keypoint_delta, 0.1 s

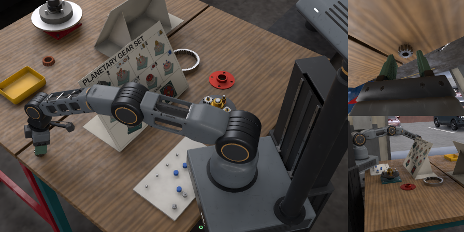R -468 1140 851, -22 97 -8, 35 0 -94, 48. Base. Camera 1189, 0 76 65, 100 0 0

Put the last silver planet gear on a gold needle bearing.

R498504500501500500500500500 B500500500
